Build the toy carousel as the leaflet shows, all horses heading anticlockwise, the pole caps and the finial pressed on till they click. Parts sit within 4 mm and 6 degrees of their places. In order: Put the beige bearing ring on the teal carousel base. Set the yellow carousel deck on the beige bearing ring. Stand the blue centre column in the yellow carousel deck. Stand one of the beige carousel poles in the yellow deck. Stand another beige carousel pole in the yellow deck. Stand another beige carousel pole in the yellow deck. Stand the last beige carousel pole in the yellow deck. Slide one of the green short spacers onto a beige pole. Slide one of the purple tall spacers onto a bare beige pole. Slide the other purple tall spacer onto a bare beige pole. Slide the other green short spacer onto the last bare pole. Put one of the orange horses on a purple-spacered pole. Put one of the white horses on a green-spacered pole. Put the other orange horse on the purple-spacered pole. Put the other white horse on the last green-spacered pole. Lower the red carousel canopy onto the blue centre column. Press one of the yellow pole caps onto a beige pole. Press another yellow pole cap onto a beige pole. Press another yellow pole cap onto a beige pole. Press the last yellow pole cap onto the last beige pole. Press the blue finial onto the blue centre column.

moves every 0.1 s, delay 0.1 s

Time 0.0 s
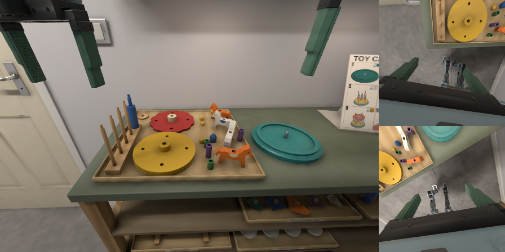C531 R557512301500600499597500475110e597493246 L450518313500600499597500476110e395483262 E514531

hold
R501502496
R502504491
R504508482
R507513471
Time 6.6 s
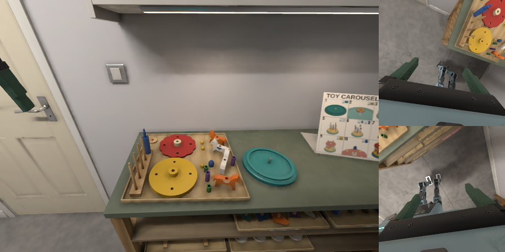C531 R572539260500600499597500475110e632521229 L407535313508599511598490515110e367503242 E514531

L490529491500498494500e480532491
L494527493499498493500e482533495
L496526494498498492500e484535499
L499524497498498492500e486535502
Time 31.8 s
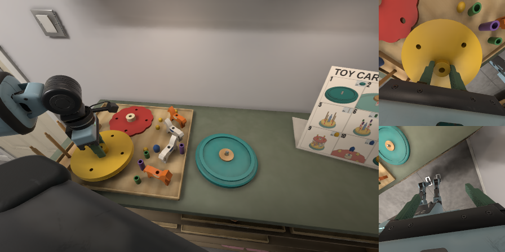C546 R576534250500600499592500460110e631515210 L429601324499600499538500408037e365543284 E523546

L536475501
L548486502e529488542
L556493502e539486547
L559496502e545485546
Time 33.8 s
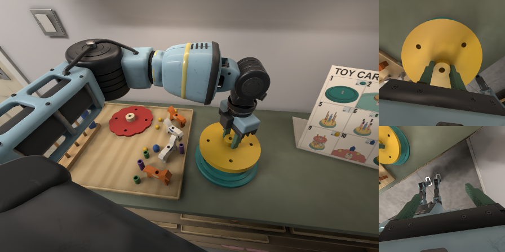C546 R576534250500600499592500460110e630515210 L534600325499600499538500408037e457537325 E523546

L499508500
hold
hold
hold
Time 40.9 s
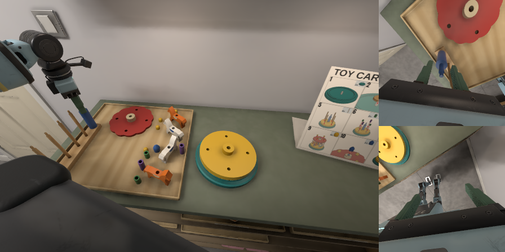C546 R576534250500600499592500460110e631515210 L401595361498600499561500421045e369542291 E523546

L500519500
L500513500
L500508500
hold
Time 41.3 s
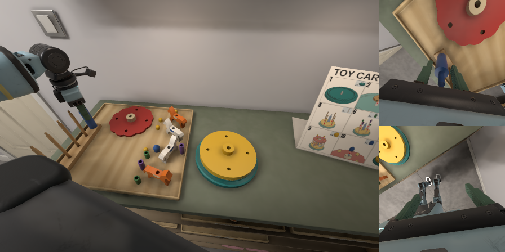C546 R576534250500600499592500460110e631515210 L401601361499600499561500421045e369543291 E523546

L500501500
L500500500500500500474
hold
hold
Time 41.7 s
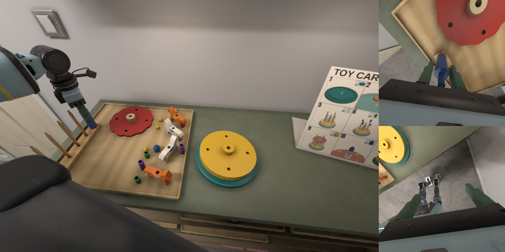C546 R576534250500600499592500460110e631515210 L401601361499600499561500421029e369543291 E523546

hold
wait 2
L500493500
L501485500
L508477498
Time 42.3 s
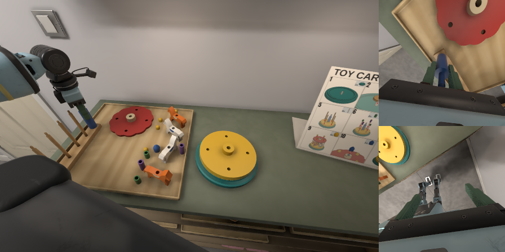C546 R576534250500600499592500460110e631515210 L401599361499600499561500421028e369543291 E523546

L518473495
L532474492
L544479489e508491512
L554485486e512490516
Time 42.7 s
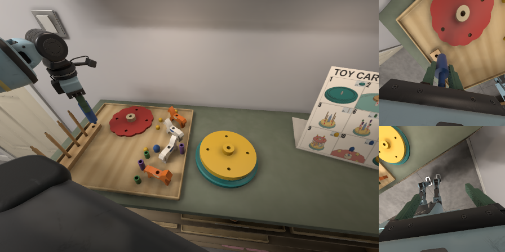C546 R576534250500600499592500460110e631515210 L411588359499600499561500421028e371540294 E523546

L558489485e516490520
L561492484
L561492484
L561493484
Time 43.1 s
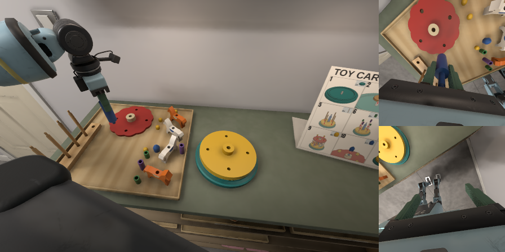C546 R576534250500600499592500460110e631515210 L436583352498600499561501421028e380536304 E523546

L562492484
L562492484e537488527
L561492484e540487525
L561492484e543486523
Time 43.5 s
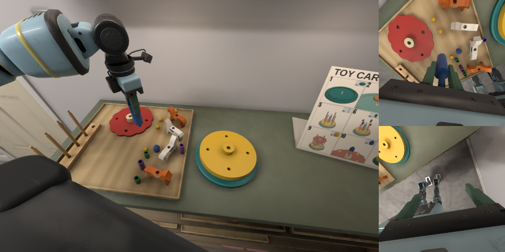C546 R576534250500600499592500460110e630515210 L463580345498600499561501421028e396531315 E523546

L562491484
L561492485
L562493484
L561492484e553489511
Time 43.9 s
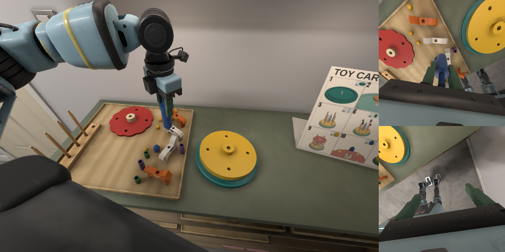C546 R576534250500600499592500460110e631515210 L490577337498600499561501421028e418527323 E523546

L561492484500499499500e556489507
L560492484e557491503
L560494484e557493499
L552500486
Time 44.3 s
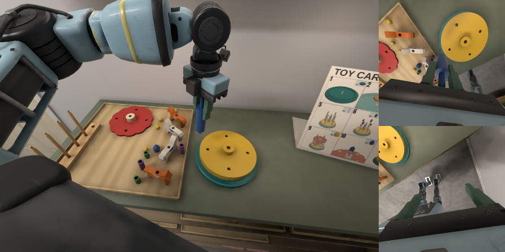C546 R576534250500600499592500460110e630515210 L516573330498600499562500421028e443523325 E523546

L543509488
L528518493
L516522497
L507521499
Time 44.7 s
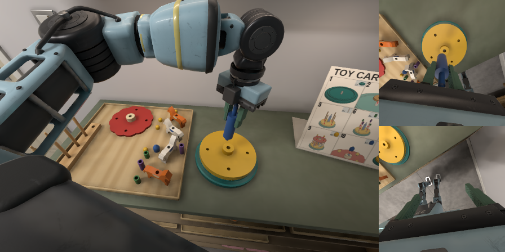C546 R576534250500600499592500460110e630515210 L532579326499600499561500421028e456526324 E523546

L501514500
L499508500
hold
L500500500
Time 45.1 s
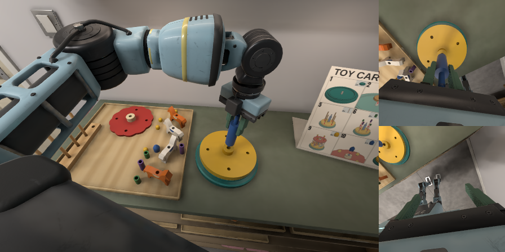C546 R576534250500600499592500460110e631515210 L533584325499600499561500421028e456529324 E523546

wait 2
L500500500
L500502500
L501503500
L501505500
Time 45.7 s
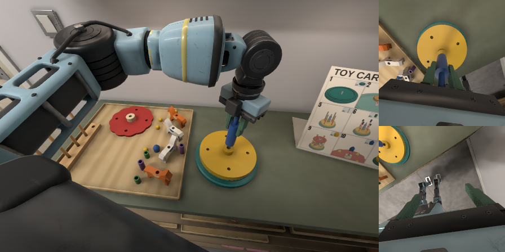C546 R576534250500600499592500460110e631515210 L534585325499600499561500421028e457529324 E523546

L500505500
L500505500
L500505500
L500506500
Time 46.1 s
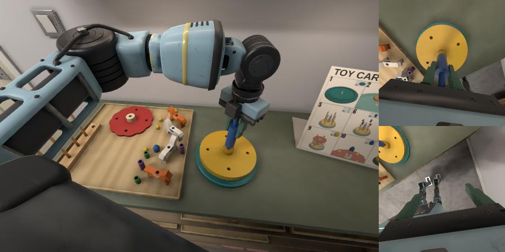C546 R576534250500600499592500460110e631515210 L534587325499600499561500421028e457530324 E523546

L500505500
L500505500e500499500
L500505500
L500505500
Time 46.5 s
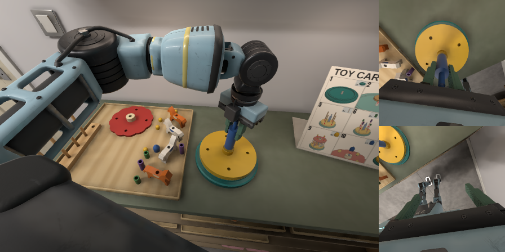C546 R576534250500600499592500460110e630515210 L534589325499600499561500421028e457531324 E523546

L500504500
L500504500
hold
hold
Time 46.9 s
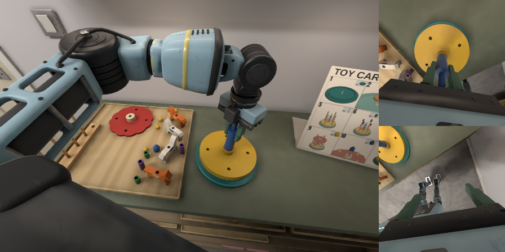C546 R576534250500600499592500460110e630515210 L534590325499600499561500421028e457531324 E523546

L500502500500500500514
hold
hold
hold
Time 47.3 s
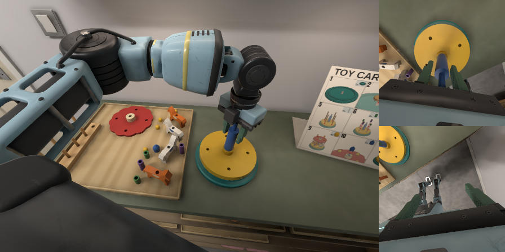C546 R576534250500600499592500460110e630515210 L534591325499600499561500421042e457531324 E523546

L500498500
L500492500
L500484500
L500470500
L499458500
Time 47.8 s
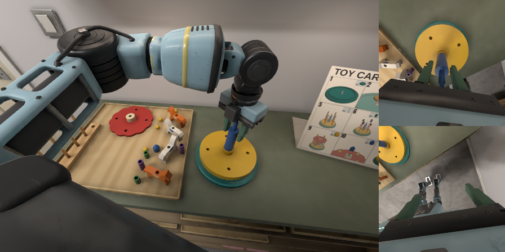C546 R576534250500600499592500460110e630515210 L534586325499600499561500421042e457528324 E523546

L495451500e496474495
L488453501500500500481e490474495
L475465504
L462480507
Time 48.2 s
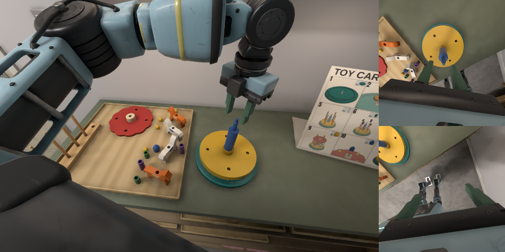C546 R576534250499600499592500460110e630515210 L530566326500600500562500421033e451519323 E523546

L450494509
L441503510e443503502
L437508510
L437508510
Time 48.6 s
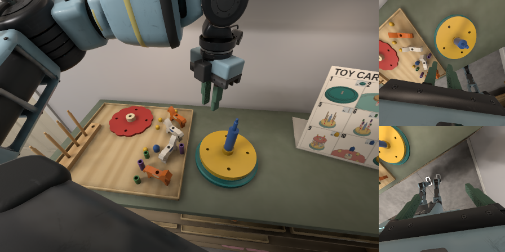C546 R576534250499600499592500460110e630515210 L507564330500600500562500421023e428520323 E523546

L438509511
L438509511e445512486
L437509510500501501500e446511481
L436508511e447513477
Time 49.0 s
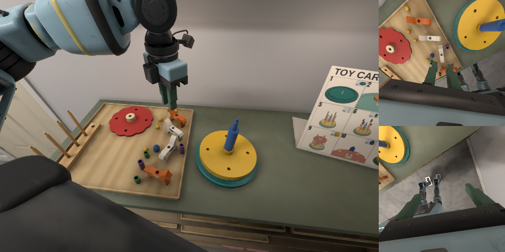C546 R576534250499600499592500460110e631515210 L480568335500600500561500421023e403526318 E523546

L437509510e453514475
L438508510e455515472
L437508511e459514469
L437509511
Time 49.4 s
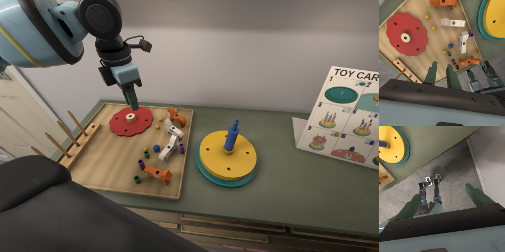C546 R576534250499600499592500460110e631515210 L453571340499600500561500421023e382533305 E523546

L437509510
L438509510
L437509511
L438509511
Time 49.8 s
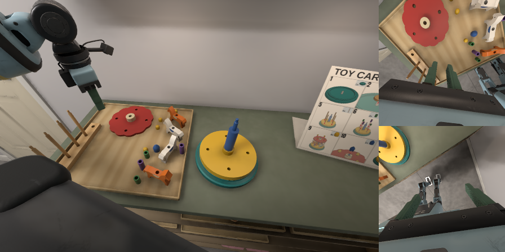C546 R576533250499600499592500460110e630515210 L425575344499600499561500421023e369539291 E523546

L445508509
L453507507
L466504506
L480503504
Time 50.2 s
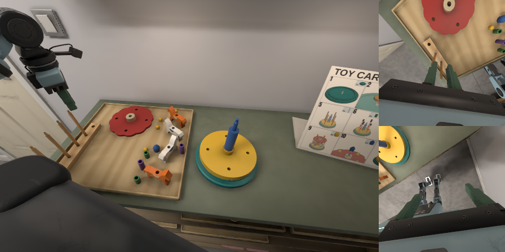C546 R576534250500600499592500460110e631515210 L402578348499600499561500421023e364542283 E523546

L491501502
hold
hold
hold
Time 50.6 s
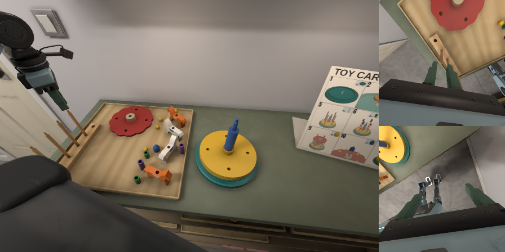C546 R576534250500600499592500460110e630515210 L399579349499600499561500421023e364542283 E523546

hold
L500503500
L500506500
L499511500
L500516501
